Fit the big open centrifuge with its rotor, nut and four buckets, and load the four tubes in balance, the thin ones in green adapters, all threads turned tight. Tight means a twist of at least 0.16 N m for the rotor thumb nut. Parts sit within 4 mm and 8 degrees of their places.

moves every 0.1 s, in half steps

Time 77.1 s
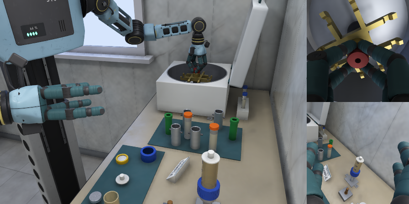C527 R465548358591510541542471414112t519434631i519566631m481566631r481434631e342526349 L550604546499600500559501420001t519507630i519490630m481488630r481512630e474554546

L498496499498638499500i500512494r500489495e499468527
L498496499498640499500m500513494
L498496499500642500500i500511495m500512495r500490496
L498496499500642500500t499495498i500510495m500511495
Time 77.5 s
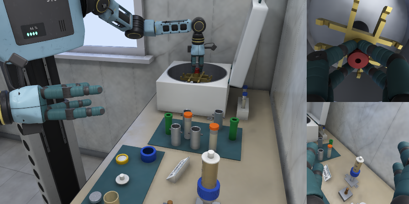C527 R465548358591510541542471414112t519434631i519566631m481566631r481434631e342526349 L551604545499600500482500402000t519506629i519491630m481489630r481513630e474549550

L498496499498640499500t499498499i500507497m500508497r500492497
L498496499498628499500t499500500i500505498m500505498r500494498e502472517
L496496499498610499500m500503499
L497496497500574500500i500505498
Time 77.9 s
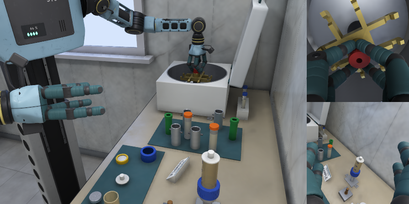C527 R465548358591510541542471414112t519434631i519566631m481566631r481434631e342526349 L551604546500600500422500437000t521503628i519490630m481495628r481513630e475544553

Lt498503501i500505498m500499500r500495498
Lt497505502i500504499m500496501r500497499
L497494497i500503499m500494501r500498499
Lt497507503i500502500m500493502r500499500
Lm500492503r500500499
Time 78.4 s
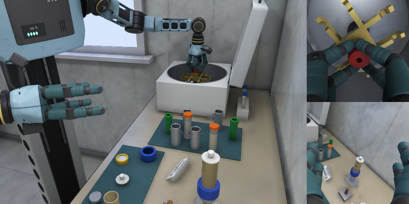C527 R465548358591510541542471414112t519434631i519566631m481566631r481434631e342526349 L551605546499600500416499445000t521503628i519488631m481496628r481513630e475544553

Lt499508503i500501500m500491503r500501500
Lt499512503i500497500m500488503r500503500
Lt499516503i500493500m500484503r500506501
Lt499516503i500492500m500483503r500507501
Lt498512501i500492500m500483503
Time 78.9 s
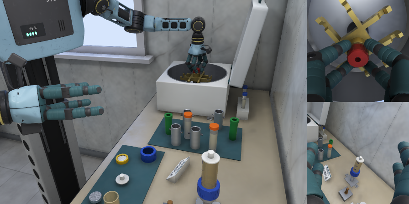C527 R465548358591510541542471414112t519434631i519566631m481566631r481434631e342526349 L550604545500600500416500446021t521518631i519482631m481483631r481519631e475543553

Lt498505500i500496500
Lm500497500
Lt499499500m500501500
hold
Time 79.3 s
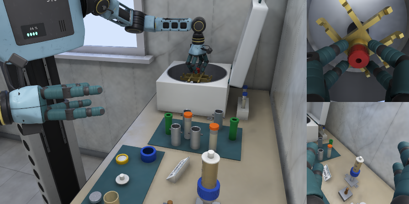C527 R465548358591510541542471414112t519434631i519566631m481566631r481434631e342526349 L551604545499600500416500446026t519521631i519479631m481478631r481521631e475543553

hold
hold
hold
Lt500490500i500511500m500506500r500490500
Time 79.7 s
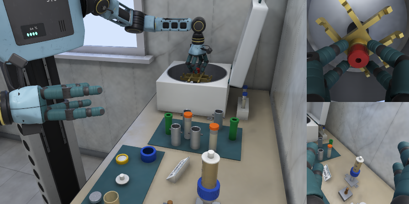C527 R465548358591510541542471414112t519434631i519566631m481566631r481434631e342526349 L551604545499600500416500446025t519521631i519479631m481479631r481521631e475543553

Lt500495500
Lt500495500i500506500m500506500r500495500
Lt500496500i500504500m500506500
Lt500497499i500504498m500504498r500495498
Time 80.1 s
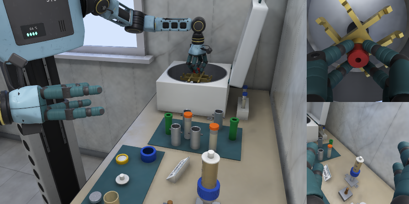C527 R465548358591510541542471414112t519434631i519566631m481566631r481434631e342526349 L550604545499600500416500446010t519513631i519487632m481486632r481515632e475543553

Lt500491496i500516493m500514494r500483493
Lt500486493i500523488m500521489r500475488
Lt500489495i500518492m500516492r500481491
L498496499501512498500i500516492m500516492r500481491
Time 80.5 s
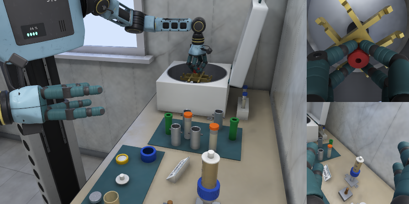C527 R465548358591510541542471414112t519434631i519566631m481566631r481434631e342526349 L551604545499600500416499446001t519510629i519492630m481490630r481511630e475544553

L498496499501536498500t499490495i500517491m500517492r500480490
L498496499500562500500
L498496499500584500500t499491496m500516493r500481491
L498496499498578499500t499491496i500518490m500515492r500480490
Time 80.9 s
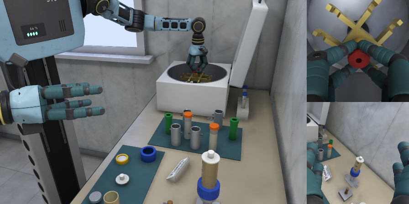C527 R465548358591510541542471414112t519434631i519566631m481566631r481434631e342526349 L551604546500600501402500479000t520507628i519491630m481494628r481511630e475542554

L496496499498552499500t499491496i500520490m500515492r500478489
Lt498492496i500522489m500513492r500477488
Lt498494497i500520490m500510494r500481490
Lt497496498i500518491m500507496r500484492
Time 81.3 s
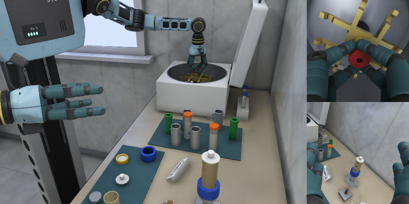C527 R465548358591510541542471414112t519434631i519566631m481566631r481434631e342526349 L551605546500600500400500495000t521505628i519490630m481498627r481509630e475542554

Lt497498499i500516493m500504497r500486493
Lt498499499i500514493m500503497r500488494
Lt498502500i500509496m500498499r500493496
Lt498510502i500498499m500489502r500504499
Lt498515503i500490501m500483504r500511501
Lt498517504i500489501m500481504r500512502
Lt498517504i500489501m500480504r500512502
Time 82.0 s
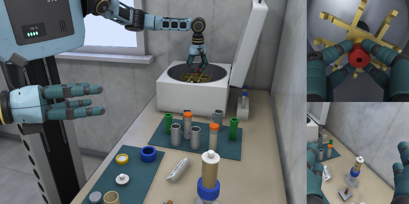C527 R465548358591510541542471414112t519434631i519566631m481566631r481434631e342526349 L551604545500600500400500495017t520516630i519483631m481486630r481516630e475542554

Lt498508502i500495501m500489502
Lt499501500i500499500m500497500r500502500
Lt500498499m500501500r500499500
L498498501t500497499m500502500
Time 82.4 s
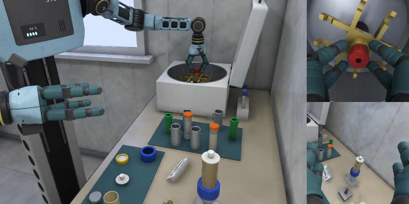C527 R465548358591510541542471414112t519434631i519566631m481566631r481434631e342526349 L550604545500600500400500495029t518523632i519478631m481477631r481523631e475542554

Lm500502500
Lt500499500
hold
hold
L499472498t500511500i500489500m500489500r500511500
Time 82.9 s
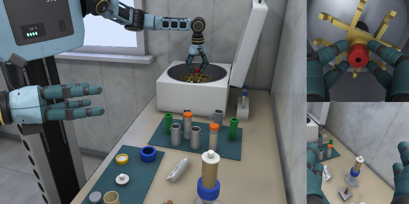C527 R465548358591510541542471414112t519434631i519566631m481566631r481434631e342526349 L550604545500600500400500495026t519521631i519478631m481479631r481521631e475542554

L500446492498498499500
L501434473494490498500e505484505
L502440453490480499500
L507460429486470498500
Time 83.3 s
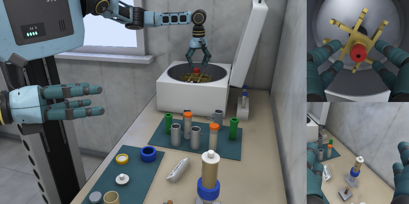C527 R465548358591510541542471414112t519434631i519566631m481566631r481434631e342526349 L551595542500600497400500490047t519532631i519468631m481469631r481531631e475540555

L511476414482464497500
L511490404481460495500
L510496399479458494500
L511500397477458492500
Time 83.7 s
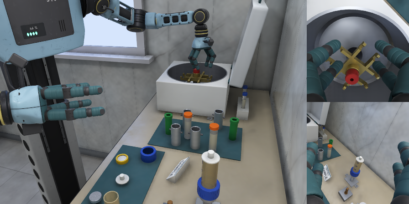C527 R465548358591510541542471414112t519434631i519566631m481566631r481434631e342526349 L554592524505599486406500465048t519532631i519468631m481468631r481532631e477542553

L509500397478456490500
L509502397478456488500
L509502397478456488500
L507502398479458486500
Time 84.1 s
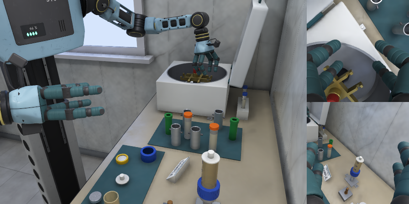C527 R465548358591510541542471414112t519434631i519566631m481566631r481434631e342525349 L556593506516596478418500442048t519532631i519468631m481468631r481532631e477547549

L507504398481458485500e499530479
L507510398481458485500e500530475
L507520398482458483500
L505544404484460483500
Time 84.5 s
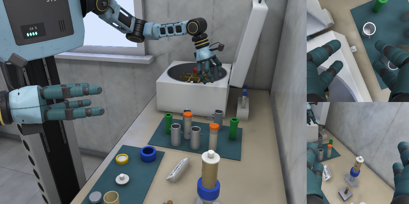C527 R465548358591510541542471414112t519434631i519566631m481566631r481434631e342526349 L557595491528592475433500426048t519532631i519468631m481468631r481532631e477552545

L503564412486464484500
L502572430489472487500
L501568451492480490500
L499546473496488493500
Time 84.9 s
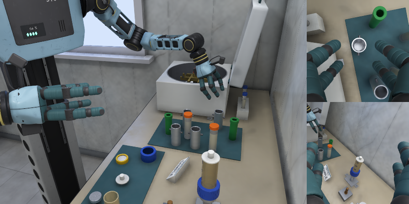C527 R465548358591510541542471414112t519434631i519566631m481566631r481434631e342525349 L559605478540588475447500415048t519532631i519468631m481468631r481532631e476560538

hold
hold
hold
hold
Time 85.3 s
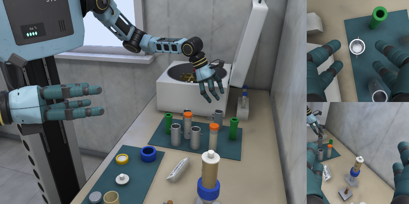C527 R465548358591510541542471414112t519434631i519566631m481566631r481434631e342525349 L559608477542587475450500414048t519532631i519468631m481468631r481532631e475562537

L517504490500498500500
L534514482500494500500
L539534479
L534552482500494500500
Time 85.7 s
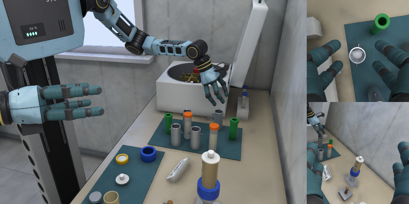C527 R465548358591510541542471414112t519434631i519566631m481566631r481434631e342525349 L564612474542588476452500412048t519532631i519468631m481468631r481532631e478563532

L520560489
L510558494
L500548500
L498538501
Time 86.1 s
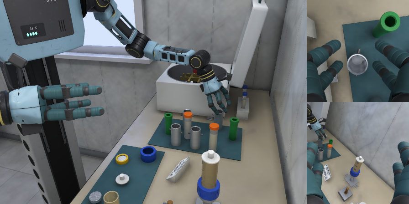C527 R465548358591510541542471414112t519434631i519566631m481566631r481434631e342525349 L566621473543587477453500412048t519532631i519468631m481468631r481532631e479565527

L498526501
hold
hold
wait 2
Lm500512500r500488500
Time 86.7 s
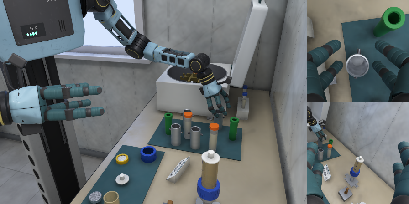C527 R465548358591510541542471414112t519434631i519566631m481566631r481434631e342525349 L566624473543587477453500412048t519532631i519468631m481468631r481532631e478566526

Lm500509502r500491502
Lm500509502r500491502
Lm500508501r500491501
Lm500509501r500490501
